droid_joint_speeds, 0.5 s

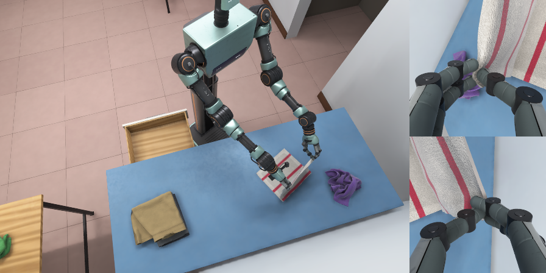R joints 40 -7 41 10 -36 4, 773 -114 1030, 70 23 -68, 72 -22 66, 0, tips 0 1 143, 12 -1 146, -12 16 145. L joints 35 -7 51 10 -41 4, 755 124 1030, 70 -22 -68, -72 -22 -66, 0, tips 0 7 145, 12 -7 147, -12 -7 147. Torso joints 939. Base. Camera 717 -598 2301, -33 23 -91, 63 78 -4

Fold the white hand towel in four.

[0.10, 0.00, -0.27, 0.05, 0.18, -0.05, 1.00, 0.000, 0.000, 0.000, 0.000, 0.000, 0.000, 0.000, 0.000, 0.000, 0.04, 0.00, -0.16, 0.02, 0.14, -0.02, 1.00, 0.000, 0.000, 0.000, 0.000, 0.000, 0.000, 0.000, 0.000, 0.000, 0.000, 0.000, 0.000, 0.000]
